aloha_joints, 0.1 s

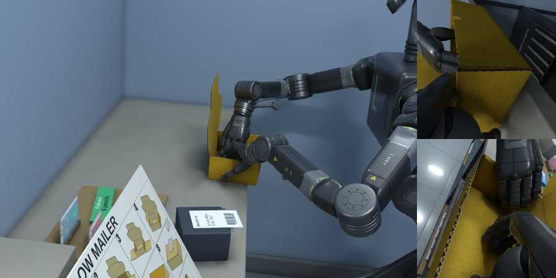R joints 64 35 -66 96 79 -66 -23, 477 -64 840, -1 -4 -100, 25 97 -5, 49, tips 15 16 125, 22 82 126, 4 78 125, -12 78 121, -27 80 109. L joints 46 42 -55 109 54 -43 -50, 517 79 846, 68 -6 -73, 3 100 -6, 26, tips 15 -26 124, 21 -66 126, 4 -67 125, -12 -67 122, -27 -69 109. Torso joints 262. Base. Camera 514 1469 1502, 4 -93 -37, -99 -7 8
[0.796, 0.725, -0.961, 1.903, 0.939, -0.746, -0.876, 0.27, 0.015, -0.026, 0.124, 0.021, -0.066, 0.126, 0.004, -0.067, 0.125, -0.012, -0.067, 0.122, -0.027, -0.069, 0.109, 1.121, 0.603, -1.158, 1.667, 1.385, -1.145, -0.401, 0.51, 0.015, 0.016, 0.125, 0.022, 0.082, 0.126, 0.004, 0.078, 0.125, -0.012, 0.078, 0.121, -0.027, 0.080, 0.109, 0.262, 0.000, 0.000, 0.000]

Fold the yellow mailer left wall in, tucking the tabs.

[0.791, 0.726, -0.957, 1.908, 0.932, -0.726, -0.884, 0.09, 0.015, -0.036, 0.124, 0.021, -0.060, 0.126, 0.004, -0.058, 0.125, -0.012, -0.059, 0.122, -0.027, -0.061, 0.109, 1.129, 0.638, -1.178, 1.747, 1.276, -1.113, -0.167, 0.49, 0.015, 0.016, 0.125, 0.021, 0.079, 0.126, 0.004, 0.078, 0.125, -0.012, 0.078, 0.121, -0.027, 0.080, 0.109, 0.261, 0.000, 0.000, 0.000]
